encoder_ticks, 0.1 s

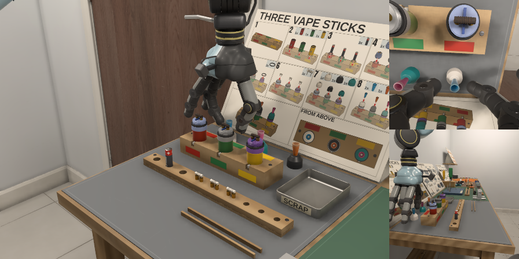R joints 0 54 35 88 -38 50 -48, 754 288 55, 0 0 -100, -12 99 0, 40, tips 0 -33 176, 30 104 172, 0 31 178, -30 105 171. Torso joints 499. Camera 145 -393 448, 54 73 -42, 79 -61 -3
2051,2663,2450,3051,1619,2616,1502,40,0,-33,176,30,104,172,0,31,178,-30,105,171,499

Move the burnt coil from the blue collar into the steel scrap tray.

2064,2614,2465,3093,1639,2625,1505,34,0,-30,176,30,120,161,0,27,178,-30,120,162,499
